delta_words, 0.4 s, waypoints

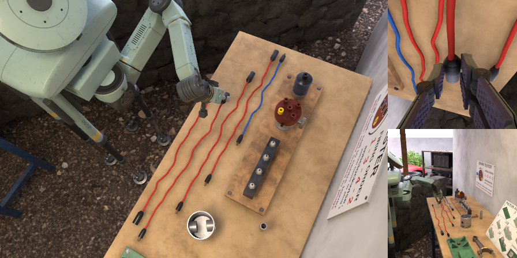R -13 1073 568, 38 87 31, -88 24 42, 20. Camera 1145, -10 92 38, 99 11 0

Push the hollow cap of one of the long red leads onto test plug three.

R right 21 up 47 near 81 tipnear 28 ccw 8 tipright 13 close 10
